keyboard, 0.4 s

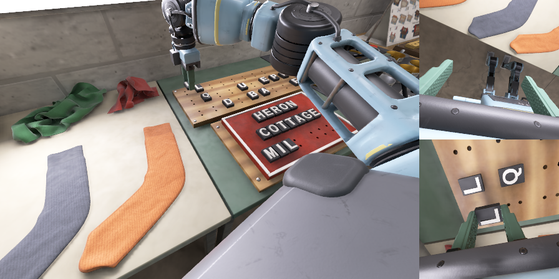R -71 304 539, 1 100 2, 45 1 -89, 37. L -303 38 -31, 0 100 0, 79 0 61, 110. Base. Head -38 48. Camera 1171, 0 74 67, 100 0 0

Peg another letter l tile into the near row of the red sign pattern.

R> d65 r7 s51 k1 j1 x37
